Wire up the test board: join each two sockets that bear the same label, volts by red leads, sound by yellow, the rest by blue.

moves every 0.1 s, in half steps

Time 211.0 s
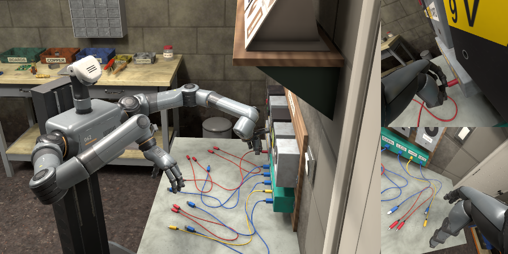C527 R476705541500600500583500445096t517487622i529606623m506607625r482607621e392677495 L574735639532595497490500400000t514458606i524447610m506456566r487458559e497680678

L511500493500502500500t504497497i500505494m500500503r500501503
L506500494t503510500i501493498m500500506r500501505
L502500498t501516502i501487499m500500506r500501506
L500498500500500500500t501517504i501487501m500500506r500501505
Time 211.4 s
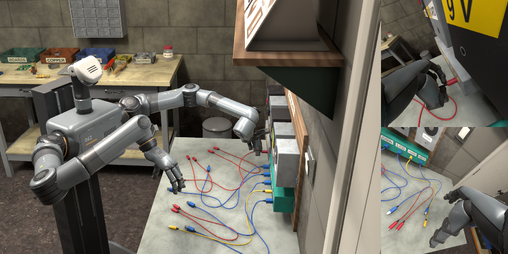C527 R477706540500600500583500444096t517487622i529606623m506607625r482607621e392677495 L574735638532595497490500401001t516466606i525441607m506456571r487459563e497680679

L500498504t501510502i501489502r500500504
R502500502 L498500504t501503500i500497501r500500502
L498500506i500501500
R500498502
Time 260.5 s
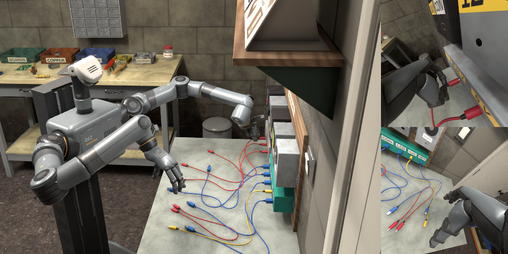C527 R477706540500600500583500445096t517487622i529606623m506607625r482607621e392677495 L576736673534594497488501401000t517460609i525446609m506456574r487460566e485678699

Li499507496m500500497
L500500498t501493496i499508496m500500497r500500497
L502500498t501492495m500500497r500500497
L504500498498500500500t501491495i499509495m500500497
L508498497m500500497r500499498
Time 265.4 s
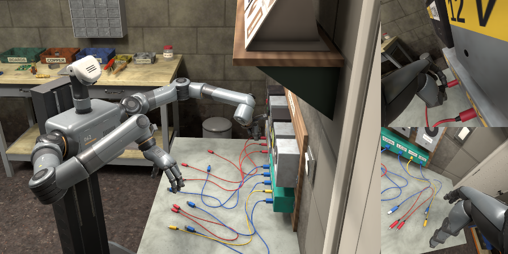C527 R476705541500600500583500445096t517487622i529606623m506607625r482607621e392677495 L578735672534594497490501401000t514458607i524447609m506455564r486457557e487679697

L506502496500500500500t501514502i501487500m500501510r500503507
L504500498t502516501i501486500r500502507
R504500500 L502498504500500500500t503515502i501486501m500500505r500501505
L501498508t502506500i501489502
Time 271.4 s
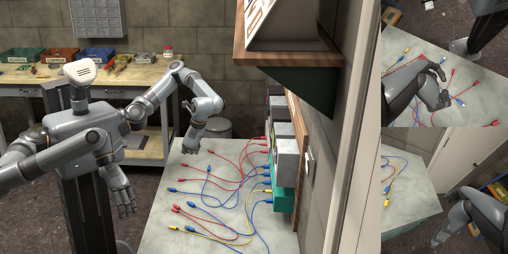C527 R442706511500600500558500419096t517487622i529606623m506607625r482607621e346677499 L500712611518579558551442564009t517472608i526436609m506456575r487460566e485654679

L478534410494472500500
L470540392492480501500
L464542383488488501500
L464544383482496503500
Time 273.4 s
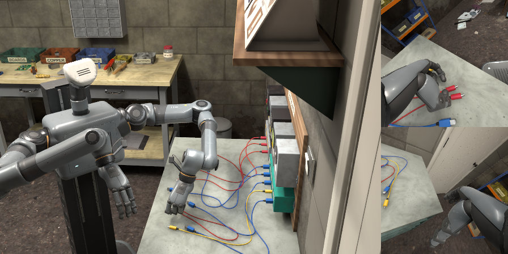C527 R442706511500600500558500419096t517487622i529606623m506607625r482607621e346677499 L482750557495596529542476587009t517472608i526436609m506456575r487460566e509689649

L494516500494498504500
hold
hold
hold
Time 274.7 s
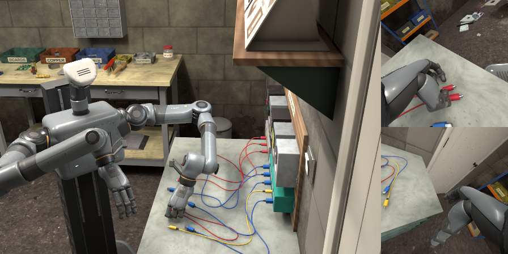C527 R442706511500600500558500418096t517487622i529606623m506607625r482607621e346677499 L482754557493597525541480589009t517472608i526436609m506456575r487460566e508690651

L494500494502502502500
L489500487
L487500485498500502500
L489498485496500504500
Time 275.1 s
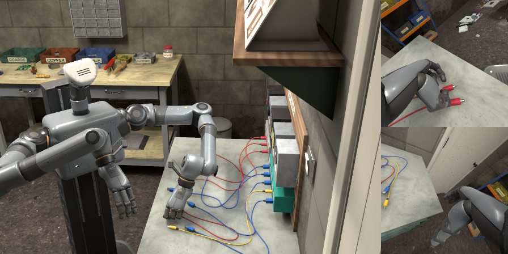C527 R442706511500600500558500418096t517487622i529606623m506607625r482607621e346677499 L480754555492596526542480588009t517472608i526436609m506456575r487460566e509692649

L489498485494500504500
L491500485492500505500
L491502485491500507500
L491502485489498507500
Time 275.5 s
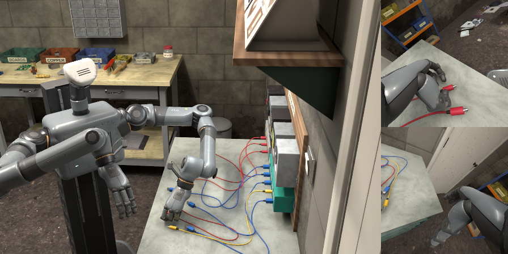C527 R442706511500600500558500418096t517487622i529606623m506607625r482607621e346677499 L478754552488597520543487589009t517472608i526436609m506456575r487460566e509694648

L489502485487498507500
L489502487487500507500
L494502496492500505500
L502500502
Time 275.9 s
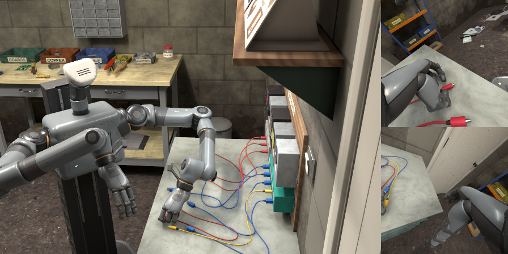C527 R442706511500600500558500418096t517487622i529606623m506607625r482607621e346677499 L476754549483598512543496590009t517472608i526436609m506456575r487460566e508696649

hold
hold
hold
L502500502500498500500
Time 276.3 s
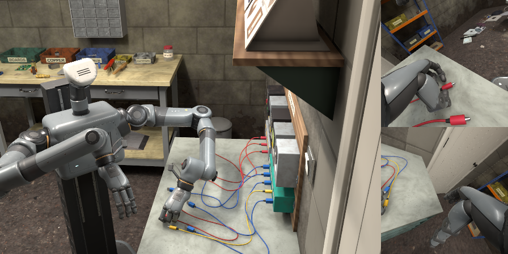C527 R442706511500600500558500418096t517487622i529606623m506607625r482607621e346677499 L476754549483598512543496590009t517472608i526436609m506456575r487460566e508696650

L502500504500492500500
L504500504500486500500
L504498504500484500500
L502500502500488500500
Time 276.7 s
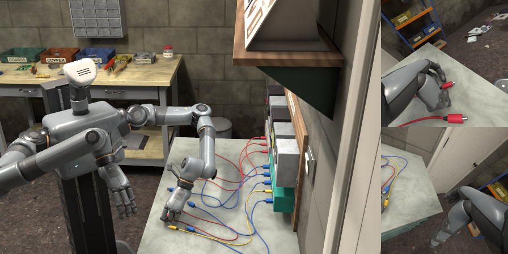C527 R442706511500600500558500418096t517487622i529606623m506607625r482607621e346677499 L477754550482598510535496594009t517472608i526436609m506456575r487460566e508694652

L500506500
L500510500
L500510500
L500508502
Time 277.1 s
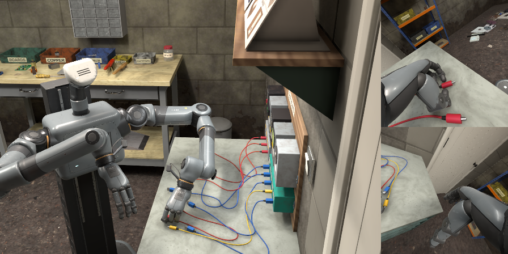C527 R442706511500600500558500418096t517487622i529606623m506607625r482607621e346677499 L477756550481598510532497595009t518472607i526436609m506456575r487460566e508694652

L500498502
L500498500
hold
hold
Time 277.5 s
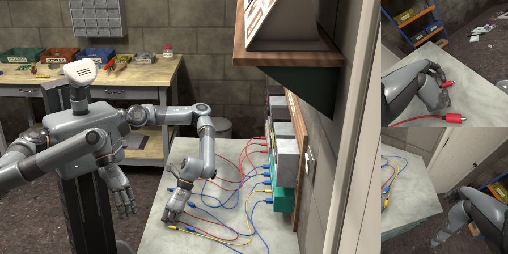C527 R442706511500600500558500418096t517487622i529606623m506607625r482607621e346677499 L477755550481598510533496595009t518472608i526436609m506456575r487460566e508694652

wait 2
L498500498t500495500i500505500
hold
L498500498i500505500
Lt500498500i500505500
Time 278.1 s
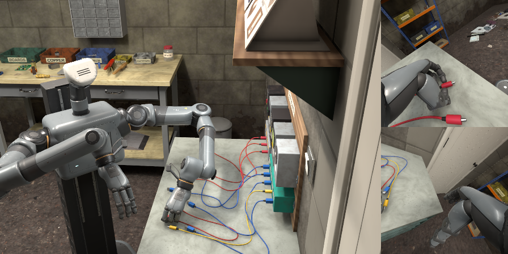C527 R442706511500600500558500418096t517487622i529606623m506607625r482607621e346677499 L477755550481598510533496594003t518467608i525440609m506456575r487460566e508694652

Lt500503500i500501500
Lt501496497i500506496m500500498r500500499
Lt502487493i499512492m500500497r500500497
Lt503481490i499516489m500500497
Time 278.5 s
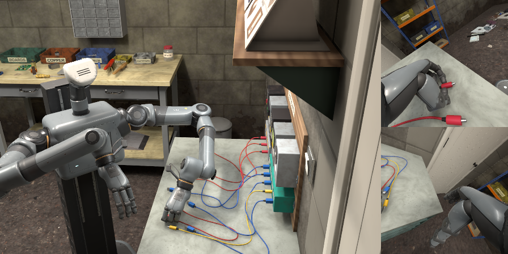C527 R442706511500600500558500418096t517487622i529606623m506607625r482607621e346677499 L477755550481598510533496594000t517467607i525444607m506456573r487460565e508694652

Li499514491m500500497r500500497
Lt504482492i499516491m500500497r500500497
Lm500500497r500500497
Li499517490m500500497r500500497
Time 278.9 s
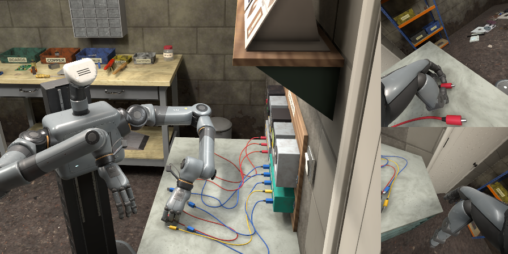C527 R442706511500600500558500418096t517487622i529606623m506607625r482607621e346677499 L477755550481598510533496594000t515464606i525444608m506456570r487460561e508694652

Lm500500497r500500497
Lt512484491
hold
Lt512484491m500500499
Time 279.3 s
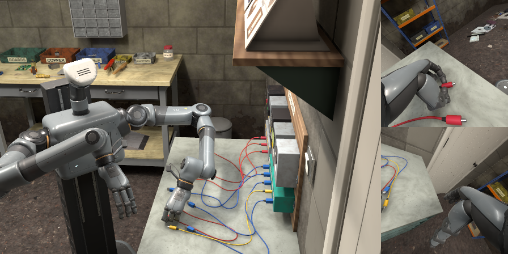C527 R442706511500600500558500418096t517487622i529606623m506607625r482607621e346677499 L477755550481598510533496595000t518465607i525444609m506456567r487460559e508694652

Lt511483491i499517488
Lt508483491
Lt503483491
hold
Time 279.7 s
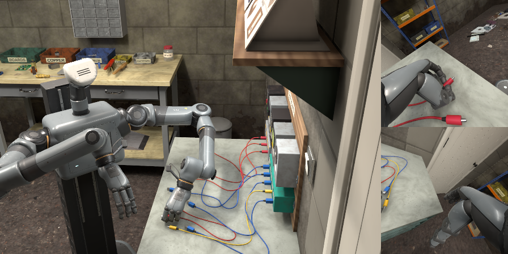C527 R442706511500600500558500418096t517487622i529606623m506607625r482607621e346677499 L477755550481598510533496594000t529466607i525444609m506456566r487460558e508694652

hold
hold
hold
hold
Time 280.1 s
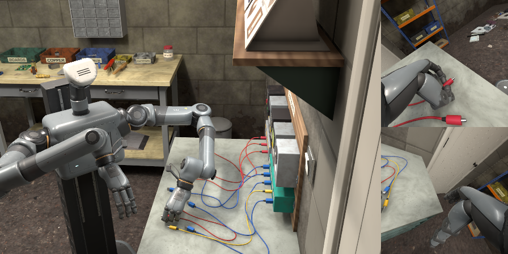C527 R442706511500600500558500418096t517487622i529606623m506607625r482607621e346677499 L477755550481598510533496594000t528466607i525444609m506456566r487460558e508694652

hold
hold
L502470500
L508436501502500498500
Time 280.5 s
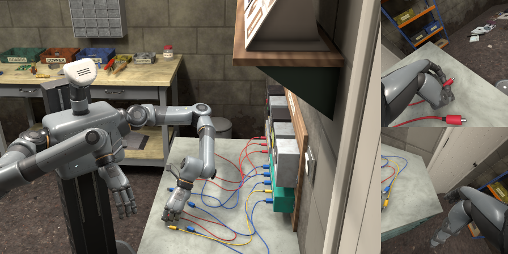C527 R442706511500600500558500418096t517487622i529606623m506607625r482607621e346677499 L477753550481598510532496595000t528466607i525444609m506456566r487460558e508693652

L522404504508502495500
L536386507513506491500
L546378507517514487500
L548380507519524481500
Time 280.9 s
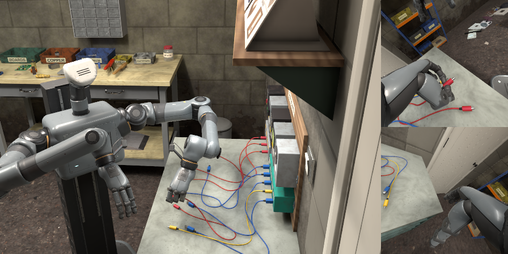C527 R442706511500600500558500418096t517487622i529606623m506607625r482607621e346677499 L484730551489598519536487592000t527466607i525444609m506456566r487460558e508684650

L533378508514534475500
L515372513508542469500
L492370524503550460500
L482372533498556452500
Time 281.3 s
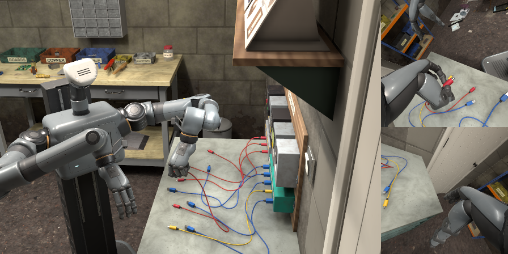C527 R442706511500600500558500418096t517487622i529606623m506607625r482607621e346677499 L489703555518596524557470577000t527466607i525444609m506456566r487460558e509676641

L483378541494558447500
L491380545494556445500
L507384545494552443500
L523386542494550441500
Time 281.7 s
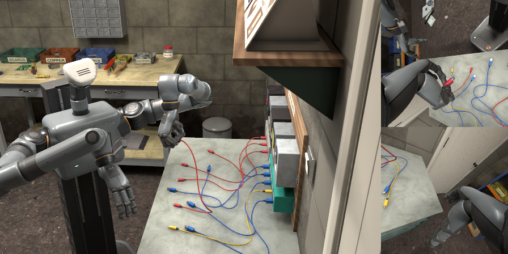C527 R442706511500600500558500418096t517487622i529606623m506607625r482607621e346677499 L489676563560580502567448553000t527466607i525444609m506456566r487460558e507665641

L538388533494548439500e480452529
L548390524494544439500e480456533
L553392512494538439500e484470525
L554398502494536441500
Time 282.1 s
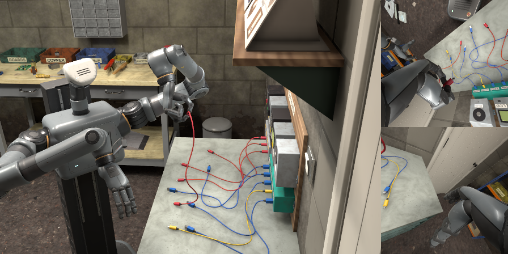C527 R442706511500600500558500419096t517487622i529606623m506607625r482607621e346677499 L499651568585545474552422536000t527466607i525444609m506456566r487460558e503656647

L548406496494532445500
L543414493496528452500
L534422494495524456500
L529432494495520460500
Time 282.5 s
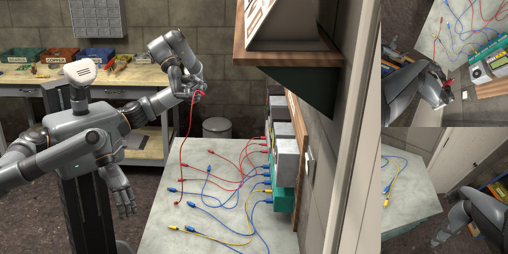C527 R442706511500600500558500418096t517487622i529606623m506607625r482607621e346677499 L509630566588511454528409531000t527466607i525444609m506456566r487460558e502655651

L525436494495518464500
L523438494496518466500
L523434494497516464500
L523428494497516464500
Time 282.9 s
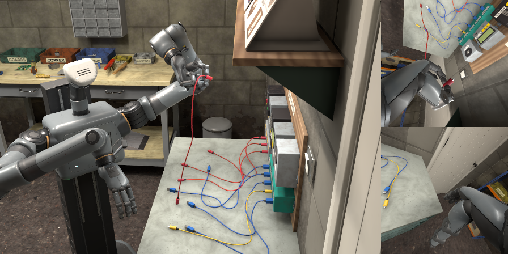C527 R442706511500600500558500418096t517487622i529606623m506607625r482607621e346677499 L514615564581487443506405531000t527466607i525444609m506456566r487460558e501654653

L521416493501518462500
L521408491503520460500
L517414493504516466500
L510430495506512474500
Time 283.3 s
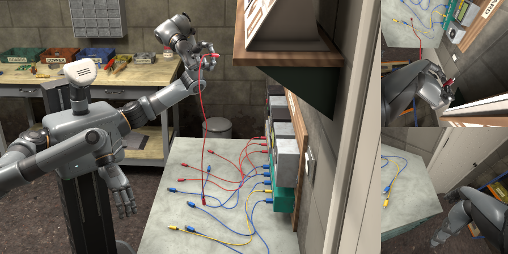C527 R442706511500600500558500418096t517487622i529606623m506607625r482607621e346677499 L518598563568469434486406531000t527466607i525444609m506456566r487460558e501652650

L504460496
L500488500500502496500
hold
hold
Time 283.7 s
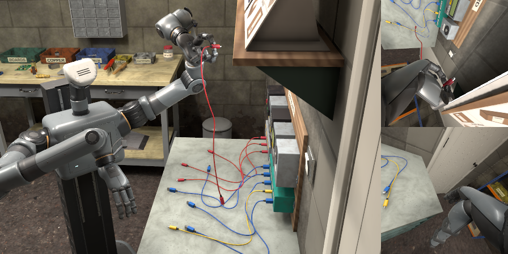C527 R442706511500600500558500418096t517487622i529606623m506607625r482607621e346677499 L518591562562465430480406529000t527466607i525444609m506456566r487460558e501651648

L500500500
hold
hold
hold
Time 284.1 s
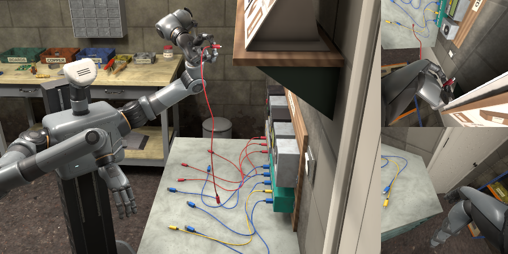C527 R442706511500600500558500418096t517487622i529606623m506607625r482607621e346677499 L519591562562465430480407529000t527466607i525444609m506456566r487460558e501651648

hold
hold
hold
hold
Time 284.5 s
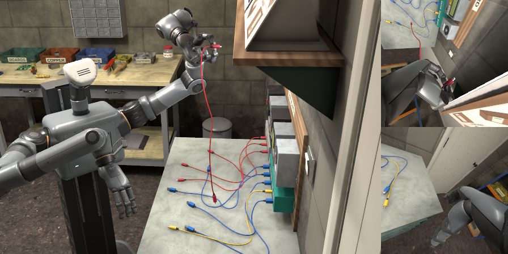C527 R442706511500600500558500418096t517487622i529606623m506607625r482607621e346677499 L519591562562465430480407529000t527466607i525444609m506456566r487460558e501651648

L504500530509500489500
L507502567518502475500
L508502605529502464500
L509504629539502459500
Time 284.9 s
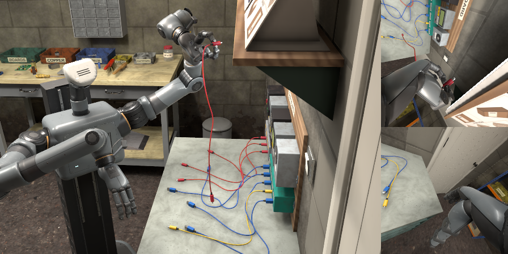C527 R442706511500600500558500418096t517487622i529606623m506607625r482607621e346677499 L520591574556464425464408518000t527466607i525444609m506456566r487460558e498654661

L502502637547502457500
L496500634553498458500e426518603
L493500630559494460500e441516572
L491500624567492465500
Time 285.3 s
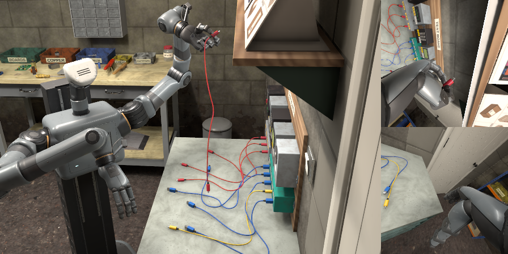C527 R442706511500600500558500419096t517487622i529606623m506607625r482607621e346677499 L520592604547478415437424484000t527466607i525444609m506456566r487460558e483658684

L491500618572488471500
L494500612574484477500e467488518
L495498602573482485500e440470524
L495496596575480493500e430460521
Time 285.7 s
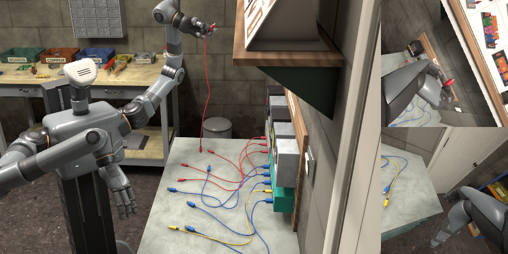C527 R442706511500600500558500418096t517487622i529606623m506607625r482607621e346677499 L519594629555516418429457444000t527466607i525444609m506456566r487460558e474656689

L497500592576478500500
L504510586574478505500e445468508
L509526571561482510500e463486507
L512540555547486513500
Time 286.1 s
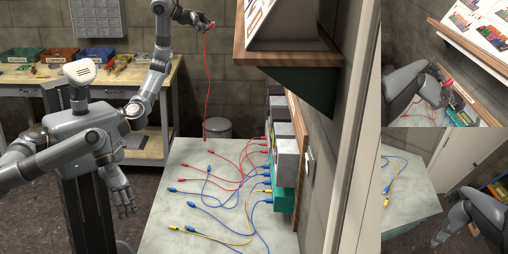C527 R442706511500600500558500418096t517487622i529606623m506607625r482607621e346677499 L519598648564554446440492420000t527466607i525444609m506456566r487460558e462649692

L511544537533490512500
L508542523521494510500
L505538512511498509500
L506536504507500509500
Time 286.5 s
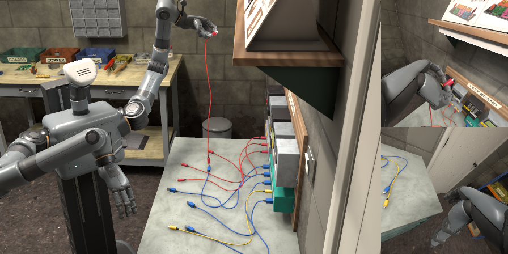C527 R442706511500600500558500418096t517487622i529606623m506607625r482607621e346677499 L521607654562568460444502417000t527466607i525444609m506456566r487460558e459651695

L508540499505500510500
L513550493503500512500
L520570475499504516500
L527586458495508520500
